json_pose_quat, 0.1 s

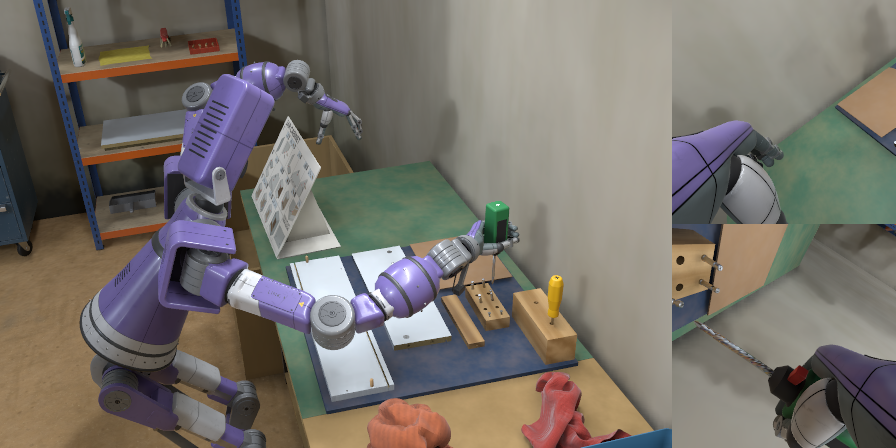R 805 -205 1054, 99 -7 -8, 7 100 -4, 0, tips 15 43 120, 20 56 120, 3 47 121, -12 51 117. L 503 364 1128, 0 0 -100, -100 1 0, 96, tips 15 12 123, 21 -106 124, 4 -106 125, -13 -107 122. Base. Camera 136 -1660 1999, 14 86 -49, 98 -20 -6
{"right": {"position": [0.805, -0.205, 1.054], "rotation": [0.677, 0.012, 0.735, -0.037], "gripper": 0.000, "thumb": [0.015, 0.043, 0.120], "index": [0.020, 0.056, 0.120], "middle": [0.003, 0.047, 0.121], "ring": [-0.012, 0.051, 0.117]}, "left": {"position": [0.503, 0.364, 1.128], "rotation": [0.001, 0.703, -0.711, 0.000], "gripper": 0.096, "thumb": [0.015, 0.012, 0.123], "index": [0.021, -0.106, 0.124], "middle": [0.004, -0.106, 0.125], "ring": [-0.013, -0.107, 0.122]}, "base": [0.000, 0.000, 0.000]}

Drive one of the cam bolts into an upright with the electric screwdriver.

{"right": {"position": [0.804, -0.205, 1.054], "rotation": [0.676, 0.012, 0.736, -0.037], "thumb": [0.018, 0.075, 0.102], "index": [0.020, 0.042, 0.115], "middle": [0.005, 0.040, 0.117], "ring": [-0.012, 0.050, 0.117]}}
